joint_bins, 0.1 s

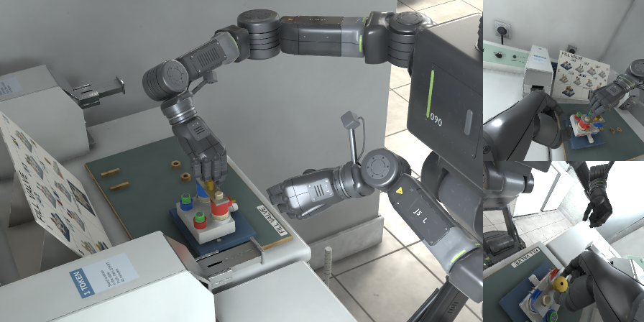R joints 85 45 -80 73 120 -87 -77, 493 -221 141, 0 -1 -100, -27 96 -1, 14, tips 14 26 125, 15 66 125, 7 44 73, -10 41 65, -22 39 59. L joints 68 37 -69 127 36 -60 116, 431 -42 214, 7 -82 -58, -100 -8 0, 6, tips 15 -31 124, 15 -63 126, 6 -43 74, -10 -40 66, -21 -39 59. Torso joints 376. Base. Camera 1008 991 1141, -35 -73 -59, -89 46 -3

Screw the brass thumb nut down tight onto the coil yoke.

130 139 124 147 116 152 168 0 128 128 128 128 128 128 128 128 127 128 128 128 128 128 128 128 128 128 128 128 128 128 18 128 128 128 128 128 128 128 128 128 128 128 128 128 128 128 128 128 128 128
